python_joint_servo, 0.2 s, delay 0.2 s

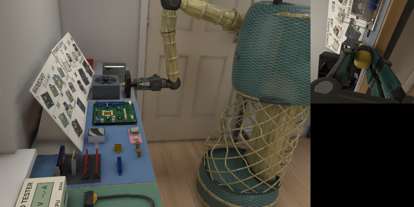R joints 109 -9 3 121 5 100 91, 731 -132 17, 100 7 -4, -4 0 -100, 29. Torso joints 581. Base. Camera 807 1333 638, -12 -88 -45, -99 10 7
arm.servo_j([1.907, -0.152, 0.057, 2.117, 0.089, 1.745, 1.584])
arm.gripper.move(0.029)
torso.move(0.581)
base.move(0.000, 0.000, 0.000)

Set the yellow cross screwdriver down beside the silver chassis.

arm.servo_j([1.911, -0.152, 0.058, 2.119, 0.089, 1.738, 1.584])
arm.gripper.move(0.001)
